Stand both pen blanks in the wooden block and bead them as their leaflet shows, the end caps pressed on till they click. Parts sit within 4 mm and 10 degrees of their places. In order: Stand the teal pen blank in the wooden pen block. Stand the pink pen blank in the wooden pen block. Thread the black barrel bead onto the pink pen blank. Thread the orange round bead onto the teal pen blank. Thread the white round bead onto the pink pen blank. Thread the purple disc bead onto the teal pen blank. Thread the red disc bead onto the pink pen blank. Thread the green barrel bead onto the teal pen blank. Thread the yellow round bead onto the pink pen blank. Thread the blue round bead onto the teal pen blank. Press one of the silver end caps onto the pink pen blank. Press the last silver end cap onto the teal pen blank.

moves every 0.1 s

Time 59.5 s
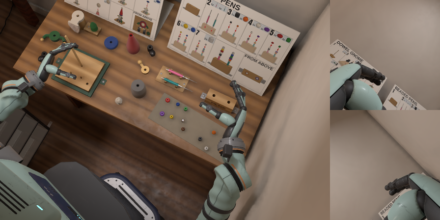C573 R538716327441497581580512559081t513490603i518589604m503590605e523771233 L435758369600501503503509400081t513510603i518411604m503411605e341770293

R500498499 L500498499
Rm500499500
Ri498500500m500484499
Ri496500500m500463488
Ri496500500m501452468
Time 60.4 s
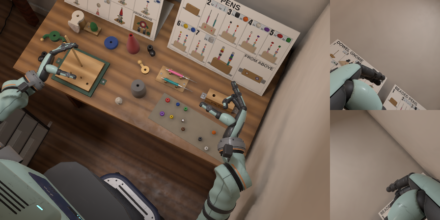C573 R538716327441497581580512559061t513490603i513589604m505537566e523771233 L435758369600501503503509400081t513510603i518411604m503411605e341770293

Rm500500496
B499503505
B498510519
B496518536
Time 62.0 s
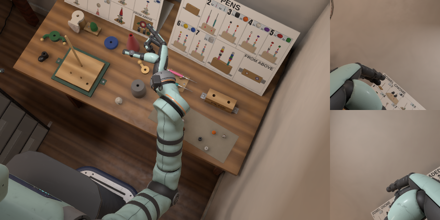C573 R487717365419497559558512581061t513489603i513589604m505537563e502771272 L376758373594501534534509406081t513510603i518411604m503411605e310770272

hold
hold
hold
hold
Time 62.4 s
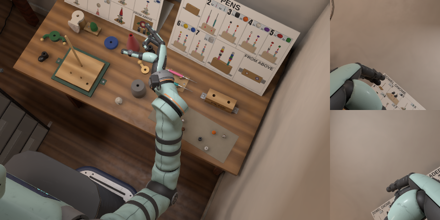C573 R486716365419497559558512581061t513489603i513589604m505537563e502771272 L376758373594501534534509406081t513510603i518411604m503411605e310770272

R501501499e504501498 L501500499
R500506499e512503495 L500506499e500506500
R500513499e518509493 L500513499e499513500
R501519500e519514493 L500519499e499518501
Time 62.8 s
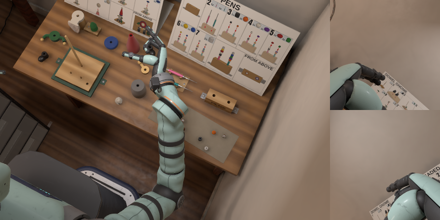C573 R486722365419497559558512581061t513489603i513589604m505537563e506773270 L376763373594501534534509406081t513510603i518411604m503411605e310772272

R501524500e517517493 L500524500e497518501
R501525499e515518493 L500525500e496516502
R500521499e512518496 L501521499e498517501
R500518499e511517499 L500518499500500500500e500518500
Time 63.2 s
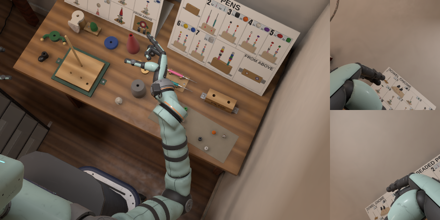C573 R487733366419497559558512581061t513489603i513589604m505537563e512781267 L376774374594501534534509406081t513510603i518411604m503411605e309780273

R500517499e510517500 L500517499e500517500
R500519499500500500500e510517499 L500518499e498516501
R500519499e510517499 L500519499e498515501
R500517498e510517500 L500518499500500500500e498515501
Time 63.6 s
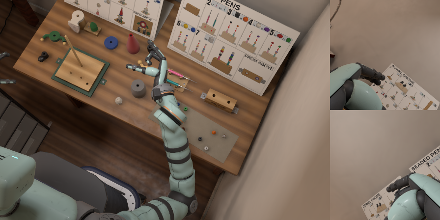C573 R487742366419498559558512580061t513489603i513589604m505537563e517789267 L376783374594501534534509406081t513510603i518411604m503411605e308787273

R500516498e511517500 L500517499e498515500
R500515498e512516501 L500515498e499516500
R499510498e513513503 L500511498e501517499
R499503497e511505502 Le501511499
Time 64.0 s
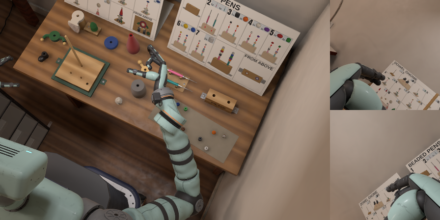C573 R487748366419498559558512580061t513489603i513589604m505537563e522796267 L376790373594501534534509406081t513510603i518411604m503411605e308794273

Re506499499
hold
R499499498 L499499498
hold
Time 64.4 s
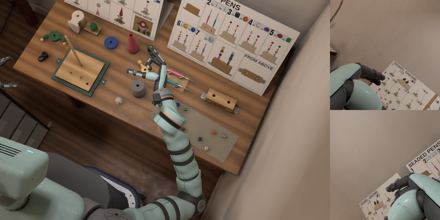C573 R486747365419497559558512581061t513489603i513589604m505537563e523795267 L376789373594501534534509406081t513510603i518411604m503411605e308795273

R500500500
R502503502500500498500
R509512507497500494500e501499500
R520526514494501487500e502497501
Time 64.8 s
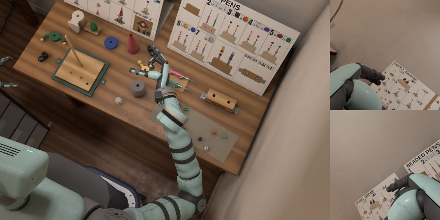C573 R489752368419505559559510580061t513489603i513589604m505537563e524795267 L376789373594501534534509406081t513510603i518411604m503411605e308795273

R532542520490500480500e504495502
R541555521487498475500e505493503
R547562517486495472500e506492503
R550563509486491472500e506491503
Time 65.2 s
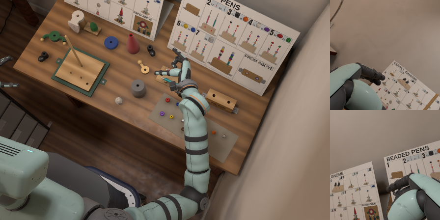C573 R508778376426545550557503582061t513489603i513589604m505537563e526792269 L376789373594501534534509406081t513510603i518411604m503411605e308795273

R547559500488489475500e506492503
R541550494490489480500e505493502
R532537492493490485500
R520522493496493490500
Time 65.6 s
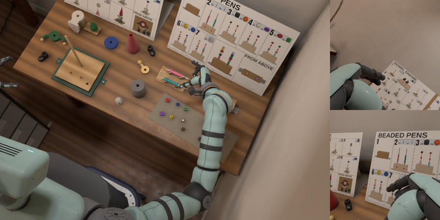C573 R525799374434569531543500590061t513489603i513589604m505537563e528789270 L376789373594501534534509406081t513510603i518411604m503411605e308795273

R509510496498497495500
hold
hold
hold
hold
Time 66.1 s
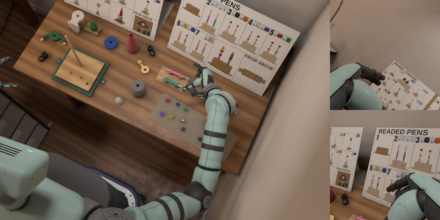C573 R526801373436571529541500591061t513489603i513589604m505537563e528789270 L376789373594501534534509406081t513510603i518411604m503411605e308795273

hold
R499497498
hold
hold
R499500499
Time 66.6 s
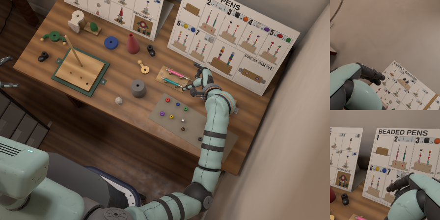C573 R526800373436571529541500591061t513489603i513589604m505537563e528789270 L376789373594501534534509406081t513510603i518411604m503411605e308795273

R499506499t500506501i500495501
R500515499t500511501i500489501
R500527499t500512501i500488501
R500535499t500513500i500487500
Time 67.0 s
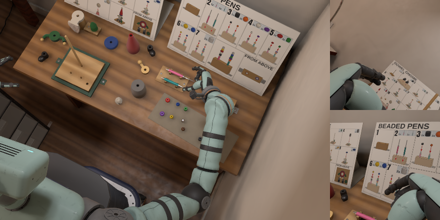C573 R526808373435571529541500591046t513499605i513579605m505537563e526792269 L376789373594501534534509406081t513510603i518411604m503411605e308795273

R500531499t500512500i500487500
R500520499t500512500i500487500
R499509499t500513500i500488500
Rt500511500i500489500
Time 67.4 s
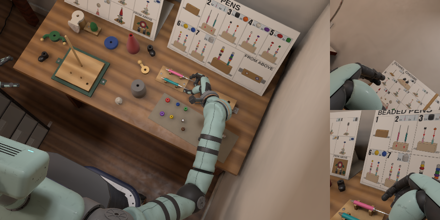C573 R526818373435571529541500591025t513513605i513564605m505537563e523795269 L376789373594501534534509406081t513510603i518411604m503411605e308795273

Rt500509500i500495500
Rt500502500i499496500
Rt500503500
R499499500t500506498i500492498m500500499
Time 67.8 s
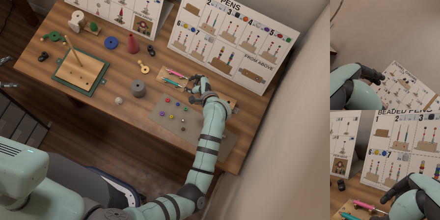C573 R526818373436571529541500591015t513520605i513558605m505537563e523795269 L376789373594501534534509406081t513510603i518411604m503411605e308795273

R496503502t500502500i500499500
R491508505500501500500
R483517510500502500500
R476524513500502500500m500500501
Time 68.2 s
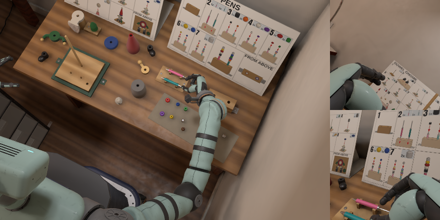C573 R522823376436571530543500590012t513522604i513556605m505537562e520797271 L376789373594501534534509406081t513510603i518411604m503411605e308795273

R477527512500502500500
R482526509
R488519505
R494513502
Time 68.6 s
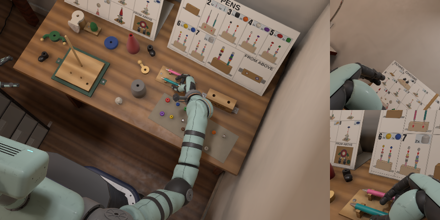C573 R514834380436571531544500590012t513522605i513557605m505537563e514801274 L376789373594501534534509406081t513510603i518411604m503411605e308795273

hold
hold
R500499499
hold
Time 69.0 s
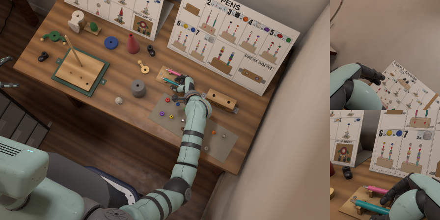C573 R513836380436571531544500590012t513522605i513557605m505537563e513801275 L376789373594501534534509406081t513510603i518411604m503411605e308795273

Rt500503500i500497500
Rt500506500i500495500
Ri500495500
Rt500505500i500494500
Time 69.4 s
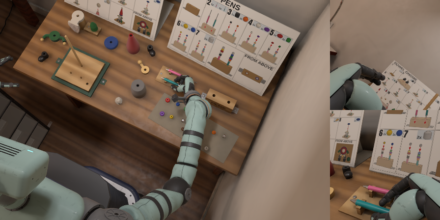C573 R513836380436571531544500590006t513526605i513553606m505537563e513801275 L376789373594501534534509406081t513510603i518411604m503411605e308795273

Rt500505500i501494500
Rt500505500i501494500
Rt500505500i501494500
Rt500504498i500495498m500500499
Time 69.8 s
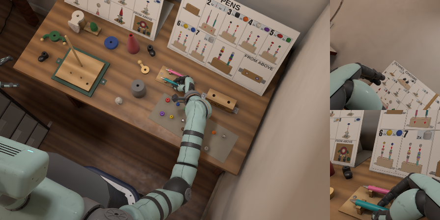C573 R513836380436571531544500590001t513529605i513549607m505537563e513801275 L376789373594501534534509406081t513510603i518411604m503411605e308795273

Rt500508497i501491496m500500497
hold
R500497499t501510497i502491497m500500497
R500490499m500500497
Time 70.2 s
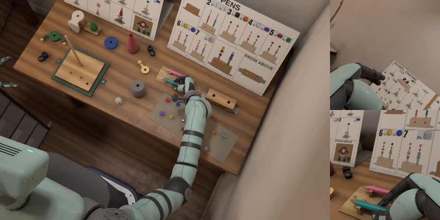C573 R513836380436571531544500590000t513530605i513547605m505537560e513801275 L376789373594501534534509406081t513510603i518411604m503411605e308795273

R501483499500500498500
R506478496497500494500
R512476494495500490500m500500497
R515477492493500487500
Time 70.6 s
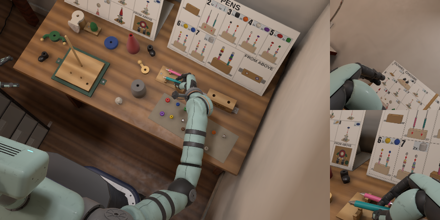C573 R516828379443577528544500590000t513530605i514548606m505537557e517798273 L376789373594501534534509406081t513510603i518411604m503411605e308795273

R517478492492500485500
R518480491492500483500m501500498
R518481491492500483500
R518482491491500484500
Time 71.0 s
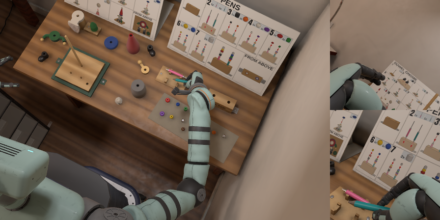C573 R525820375464591519545499589000t513530605i514548606m506537554e524792273 L376789373594501534534509406081t513510603i518411604m503411605e308795273

R518484492491500484500
R518486491491500483500
R518487491491500483500
R518488492491499483500
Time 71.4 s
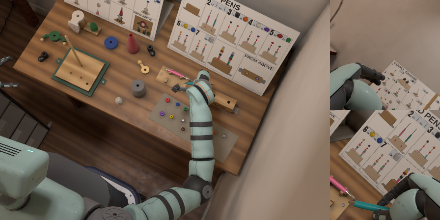C573 R534814372489599506545500589000t513530605i514548606m506537554e528785275 L376789373594501534534509406081t513510603i518411604m503411605e308795273

R517490492491499484500
R517491491492500484500
R517492491492500483500
R518493491491500483500
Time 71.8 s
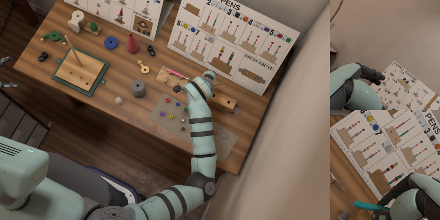C573 R543811368514599493544500590000t513530605i514548606m506537554e530781277 L376789373594501534534509406081t513510603i518411604m503411605e308795273

R518495491491500483500
R517496492492500483500t503509498m500501499
R517497491492500483500
R518498491491500484500
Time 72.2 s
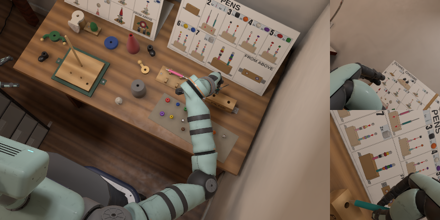C573 R552809364539590481544500590000t514530605i514548606m506538553e531779278 L376789373594501534534509406081t513510603i518411604m503411605e308795273

R518499491491500484500
R517499491492500484500
R515500492493500485500
R512500494495500489500
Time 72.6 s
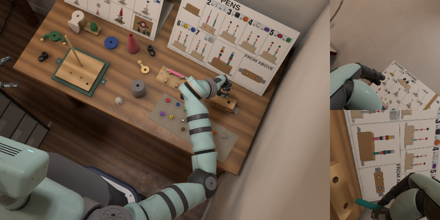C573 R560809360558576471544500590000t515530605i514548606m506538553e531778278 L376789373594501534534509406081t513510603i518411604m503411605e308795273

R507499496497500493500
R503499497498500496500
Rt500509497i501490497
hold
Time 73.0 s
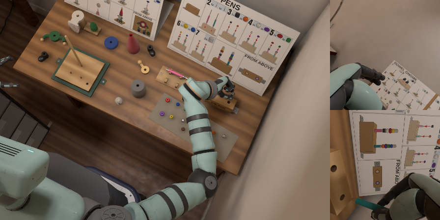C573 R562809359564570469544500590000t515530605i514548606m506538553e531778278 L376789373594501534534509406081t513510603i518411604m503411605e308795273

hold
R500503498
R500508498
R500510498
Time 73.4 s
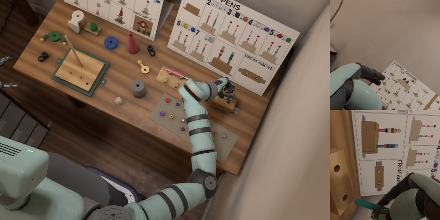C573 R562811359564571469544500590000t514530605i514548606m506538553e531778278 L376789373594501534534509406081t513510603i518411604m503411605e308795273

R500510498
R500510499
R499512499
R499516499
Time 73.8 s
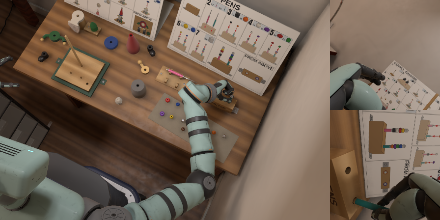C573 R562817359563571469544500590000t514530605i514548606m506538553e530780278 L376789373594501534534509406081t513510603i518411604m503411605e308795273

R499518499
R499516500
R500513500
R500507499
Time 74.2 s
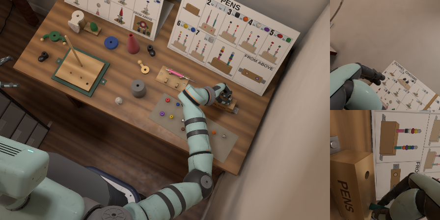C573 R562825359563570468544500590000t514531605i514548606m506538553e528783278 L376789373594501534534509406081t513510603i518411604m503411605e308795273

Rt500506498i501492497m500500501
hold
Rm499499502
Rt500505498i501495498m500499501
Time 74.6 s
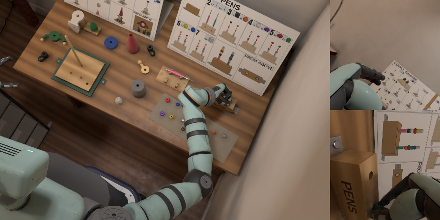C573 R562825359564571469544500590000t514530605i514548606m506538554e528783278 L376789373594501534534509406081t513510603i518411604m503411605e308795273

Rt500502500i500498500m500500499
Rt500499500i500501500
Rt500499500i500501500
Rt500498500i500502500
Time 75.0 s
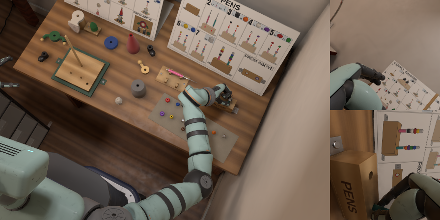C573 R562825359563571469544500590002t514528605i514549606m506538553e528783278 L376789373594501534534509406081t513510603i518411604m503411605e308795273

Rt500498500i500502500
Rt500495500i499506500m500500502
Rt499494499i499507499m500498503
Rm500499506
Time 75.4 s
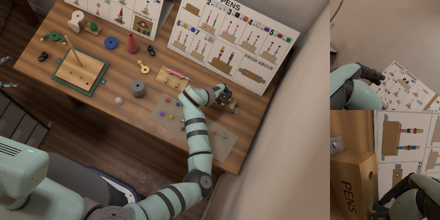C573 R562825359563571469544500590008t514524605i513554606m506537555e528783278 L376789373594501534534509406081t513510603i518411604m503411605e308795273

Rm500500504
Ri500501500m500500503
Rm500500502
R499497500
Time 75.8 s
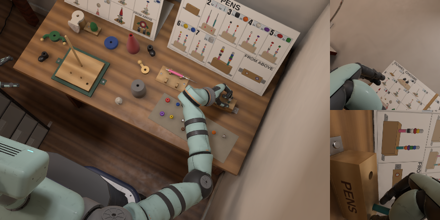C573 R562825359563571469544500590012t513522604i513557605m506536560e528783278 L376789373594501534534509406081t513510603i518411604m503411605e308795273

R495492501m499500502
R490485504
R485479507501500502500m500500502
R482477510503500505500e499494508
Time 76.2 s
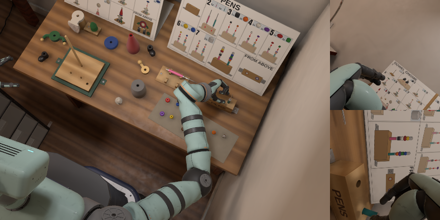C573 R557819362562573470544500590012t513522604i513557605m505536561e528782280 L376789373594501534534509406081t513510603i518411604m503411605e308795273

R482484510505501510500
R485492510507501515500
R487498509509500517500
R487500509509500517500
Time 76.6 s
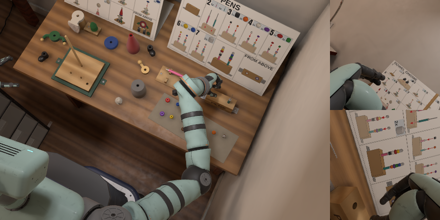C573 R550817367544587478545500589012t513522604i513557605m506536562e527781281 L376789373594501534534509406081t513510603i518411604m503411605e308795273

R488501509509500517500
R488501508509500517500
R488501508509500517500
R489501508509500518500
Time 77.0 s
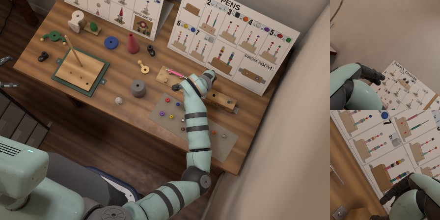C573 R543818371519598490545500589012t513522604i513557605m506536562e527783281 L376789373594501534534509406081t513510603i518411604m503411605e308795273

R489502508509500518500
R488502509510500517500
R488502509510500517500
R488502508509500517500
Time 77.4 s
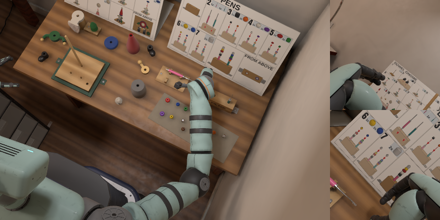C573 R537820376492600504545500589012t513522604i513557605m506536562e526785280 L376789373594501534534509406081t513510603i518411604m503411605e308795273

R488502508509500517500
R488502508509500517500
R488503508509500517500
R488504509509500518500
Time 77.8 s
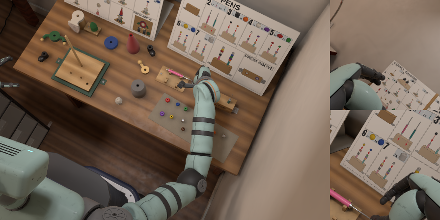C573 R531821380467593516545500589012t513522604i513557605m506536562e524788280 L376789373594501534534509406081t513510603i518411604m503411605e308795273

R488503509509500518500
R488503509510500517500
R488503508509500516500
R489503507508500515500
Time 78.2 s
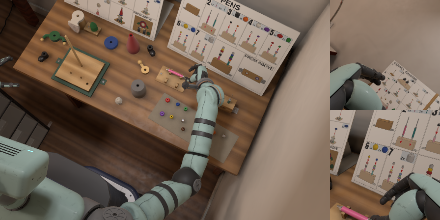C573 R525823385444578527544500590012t513522604i513557605m506536562e520791281 L376789373594501534534509406081t513510603i518411604m503411605e308795273

R491502505506500511500
R494501503504501507500
R497500501502500504500
hold
